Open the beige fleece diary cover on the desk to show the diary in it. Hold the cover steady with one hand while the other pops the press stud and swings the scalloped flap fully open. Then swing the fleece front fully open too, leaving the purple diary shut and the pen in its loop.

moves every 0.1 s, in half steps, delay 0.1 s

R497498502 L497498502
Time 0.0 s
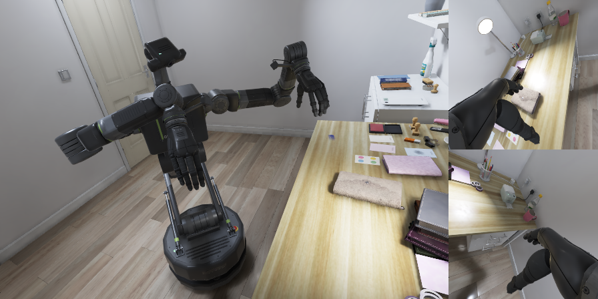C529 R466590388500600500530500405096t515488623i521606624m504606625r487607622l472604602e382562404 L569583464500600500469500595096t515512623i521394624m504394625r487393622l472396602e558589542

Lt500501499i500498499
Lt500508497i500491496m500495498r500498499
L497496500t499515492i500484491m500490494r500492495l499495497
Lt501520487i500478485m500481487r500485490l499489492
Lt500517486m500481486r500483488l498482484
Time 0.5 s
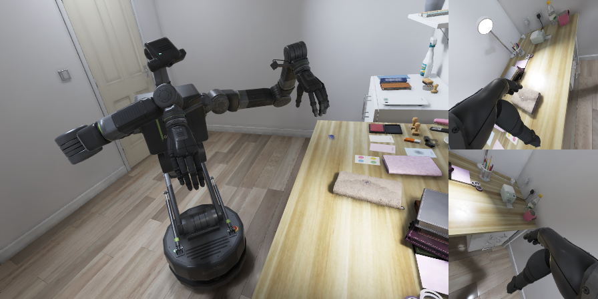C529 R466590388500600500530500405096t515488623i521606624m504606625r487607622l472604602e382562404 L569583464500600500469500595096t515519620i521389622m504389623r487391620l472395602e558589542

Li500489489l499486487
Li500495494m500493494r500492494
Lr500494495l499496495
Ll499497496
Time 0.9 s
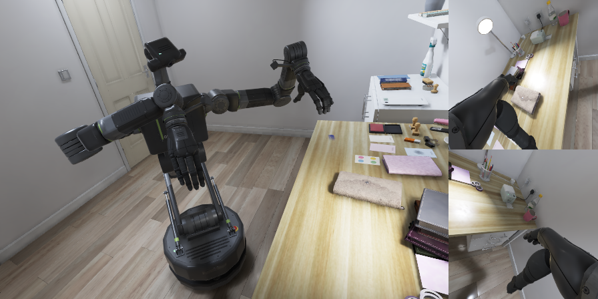C529 R466590388500600500530500405096t515488623i521606624m504606625r487607622l472604602e382562404 L569583464500600500469500595096t515536607i521371608m504371609r487374608l470378587e558589542

L505508496499504498500
L513528488499512496500
L525548476501520494500
L533564468500528493500
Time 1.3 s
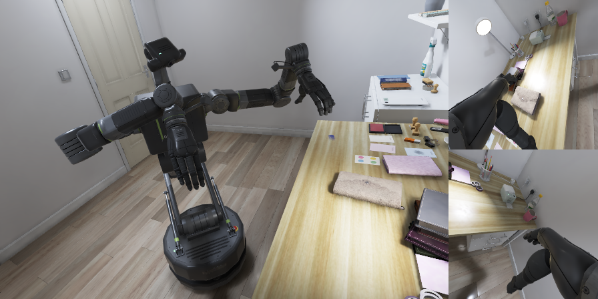C529 R466590388500600500530500405096t515488623i521606624m504606625r487607622l472604602e382562404 L570586462501600500473500596096t515536606i521370607m504369608r487369605l470376585e558590542

L537572462497532492500
L538574461497532492500
L540574463498530491500
L538572464497530490500
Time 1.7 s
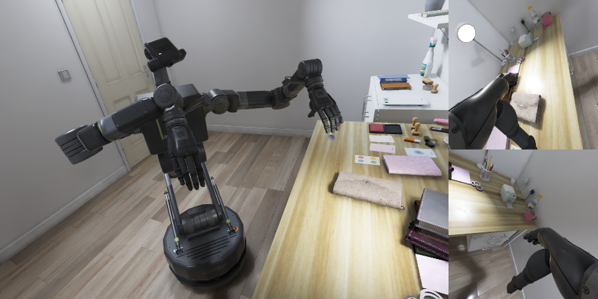C529 R466590388500600500530500405096t515488623i521606624m504606625r487607622l472604602e382562404 L579601455506600499494501600096t515536606i521370607m504369608r487369605l470376585e558593542

L537572462496532491500
L536572461497532492500
L535568464497530492500
R497498500 L532556473497524492500e510378473
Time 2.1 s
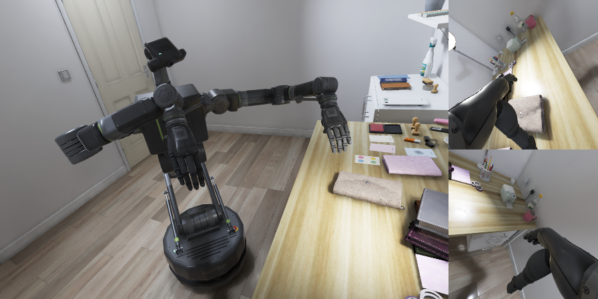C529 R466590388500600500530500405096t515488623i521606624m504606625r487607622l472604602e382562404 L587617446510599496517502598096t515536606i521370607m504369608r487369605l470376585e559587540

L533548478497520492500e505394454
L531550474497522492500
L530552470497522492500
L530554470498522494500
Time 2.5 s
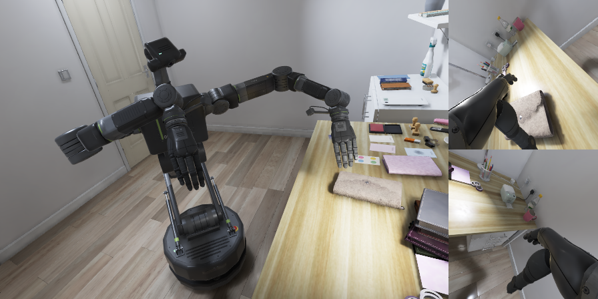C529 R466590388500600500530500405096t515488623i521606624m504606625r487607622l472604602e382562404 L594629441515599493534502594096t515536606i521370607m504369608r487369605l470376585e560566531

L530556470498524494500
L528556471497526492500
L524550475497522492500
L517536482498516494500
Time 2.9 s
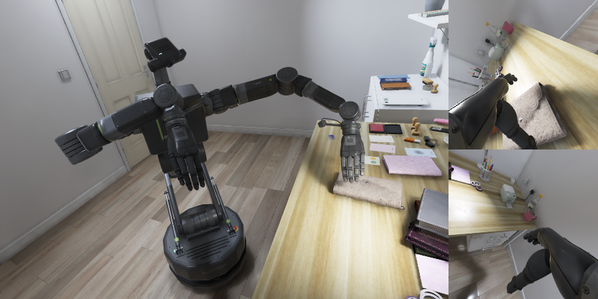C529 R466590388500600500530500405096t515488623i521606624m504606625r487607622l472604602e382562404 L601641434517598489550501587096t515536606i521370607m504369608r487369605l470376585e562567514

L508518491
L502504499500504497500
hold
L497496502500500500500
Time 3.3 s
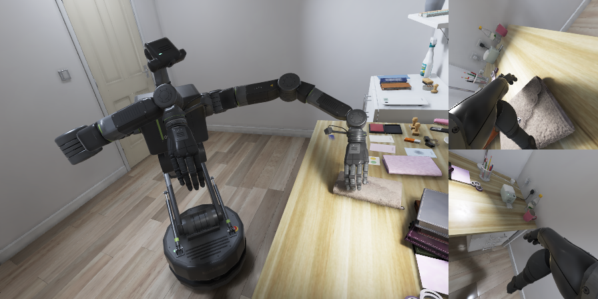C529 R466590388500600500530500405096t515488623i521606624m504606625r487607622l472604602e381562404 L604647431519597487557500582096t515536606i521370607m504369608r487369605l470376585e561571507

hold
hold
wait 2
L494492502
hold
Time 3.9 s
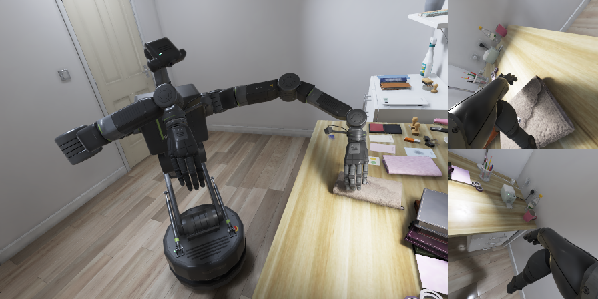C529 R466590388500600500530500405096t515488623i521606624m504606625r487607622l472604602e382562404 L604647431518597487556500583096t515536606i521370607m504369608r487369605l470376585e561571507

hold
hold
hold
L498494504
L502490506
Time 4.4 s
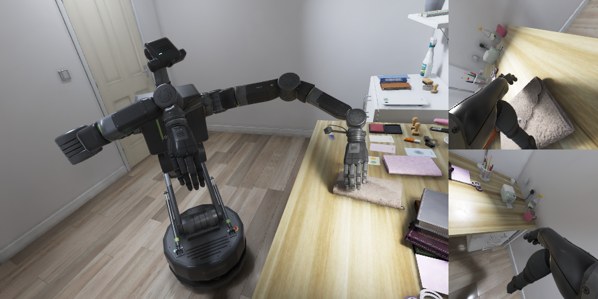C529 R466590388500600500530500405096t515488623i521606624m504606625r487607622l472604602e382562404 L604646431518597487556500583096t515536606i521370607m504369608r487369605l470376585e561571507

L507484512500498497500
L513478518499498496500
L518472527499498496500
L522468533499498496500
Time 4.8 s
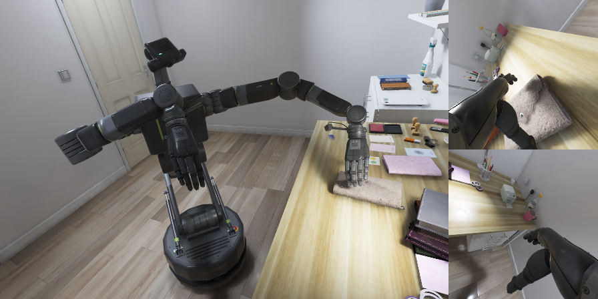C529 R466590388500600500530500405096t515488623i521606624m504606625r487607622l472604602e382562404 L606643434520597487556499583096t515536606i521370607m504369608r487369605l470376585e561570510

L526464538501496494500
L528462544501494494500
L529460551501494494500
L529462558501494494500
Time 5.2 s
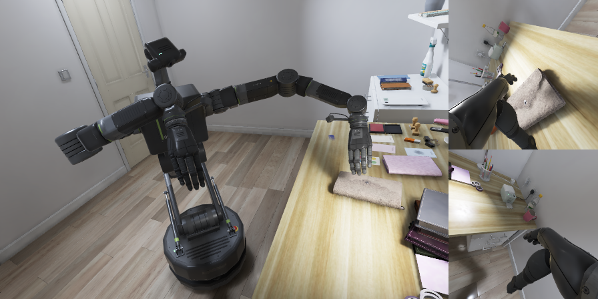C529 R466590388500600500530500405096t515488623i521606624m504606625r487607622l472604602e381562404 L613635444525596488552497585096t515536606i521370607m504369608r487369605l470376585e562568518

L528466564501492494500e500496540
L525472566500492497500
L522478566502492499500
L518486564502492499500
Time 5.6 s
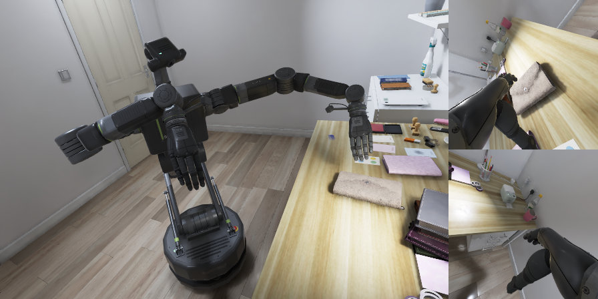C529 R466590388500600500530500405096t515488623i521606624m504606625r487607622l472604602e381562404 L619630455527596489548496588096t515536606i521370607m504369608r487369605l470376585e561568526

L511494562500492500500
L505502556500494503500
L500512550501494504500
L494518539501496504500
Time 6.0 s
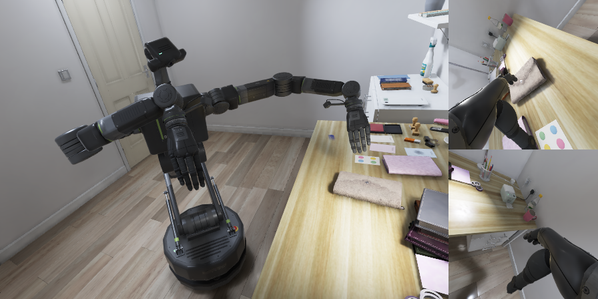C529 R466590388500600500530500405096t515488623i521606624m504606625r487607622l472604602e381562404 L622631469526596491543497590096t515536606i521370607m504369608r487369605l470376585e560576537

L488524527499496506500e494538519
L485526514500498507500
Re506500501 L481528502500500507500e497552500
L477526490499502506500e497570492
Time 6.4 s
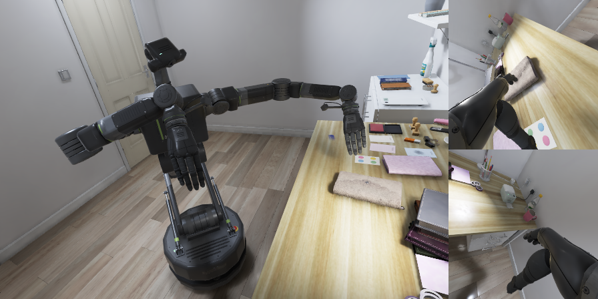C529 R466590388500600500530500405096t515488623i521606624m504606625r487607622l472604602e381562404 L620636472523597492542498591096t515536606i521370607m504369608r487369605l470376585e560581540

L468530471498504507500e497580482
L463528455499508506500e497566470
L465526451501508504500e498552467
L471508449498508501500e499538466
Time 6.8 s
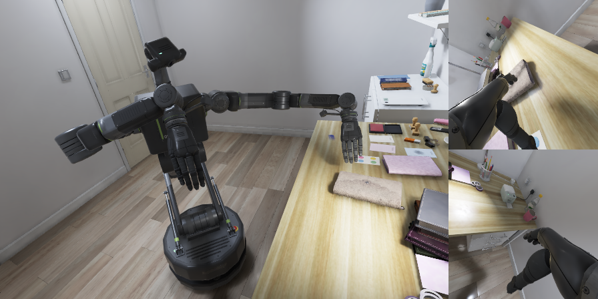C529 R466590388500600500530500405096t515488623i521606624m504606625r487607622l472604602e381562405 L614643465518598490545500589096t515536606i521370607m504369608r487369605l470376585e559596536

L470506447498508501500e498538461
L472498446498508501500e498532457
L473494445500508500500e498524457
L473490445499508498500e499520456
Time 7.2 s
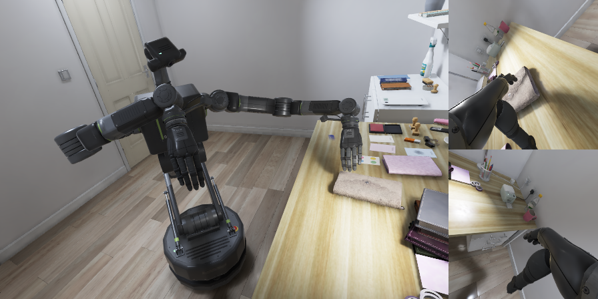C529 R466589388500600500530500405096t515488623i521606624m504606625r487607622l472604602e381562405 L609644455516598489550501587096t515536606i521370607m504369608r487369605l470376585e558601530

L477486450499508498500e497516460
L479482456499506496500e501510464
L481484462499506496500e499508468
L484486469
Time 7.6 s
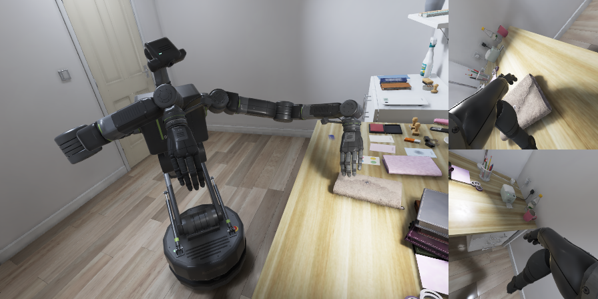C529 R466590388500600500530500405096t515488623i521606624m504606625r487607622l472604602e381561405 L605641443518598488555500584096t515536606i521370607m504369608r487369605l470376585e558605520

L489486476499504498500
L490490483
L493492490
hold
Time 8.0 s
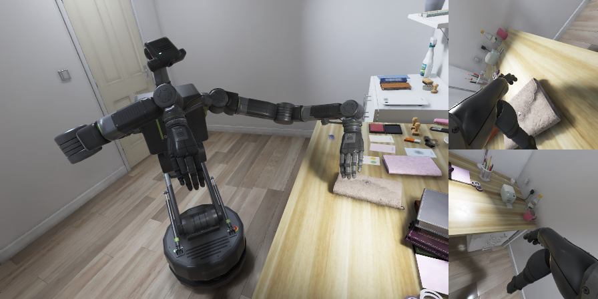C529 R466590388500600500530500405096t515488623i521606624m504606625r487607622l472604602e381561405 L603640439518598488556500583096t515536606i521370607m504369608r487369605l470376585e558605517

hold
L499500498
L502516479
L503534458499500498500
